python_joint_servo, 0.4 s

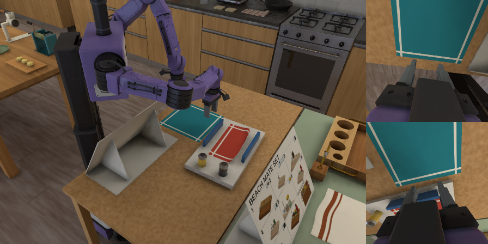R joints 87 36 79 93 -66 -92 -47, 519 -136 899, 0 0 -100, 74 67 0, 54. L joints 138 -12 33 115 -25 -31 23, 373 22 899, 1 0 -100, -74 -67 -1, 54. Torso joints 788. Base. Camera 187 -1240 1724, 13 78 -61, 99 -17 0
right.servo_j([1.515, 0.636, 1.376, 1.629, -1.153, -1.602, -0.829])
right.gripper.move(0.054)
left.servo_j([2.404, -0.210, 0.583, 2.006, -0.434, -0.542, 0.399])
left.gripper.move(0.054)
torso.move(0.788)
base.move(0.000, 0.000, 0.000)

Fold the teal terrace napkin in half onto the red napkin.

right.servo_j([1.512, 0.649, 1.371, 1.649, -1.164, -1.603, -0.862])
left.servo_j([2.420, -0.242, 0.601, 2.025, -0.408, -0.525, 0.455])
base.move(0.000, 0.000, 0.001)
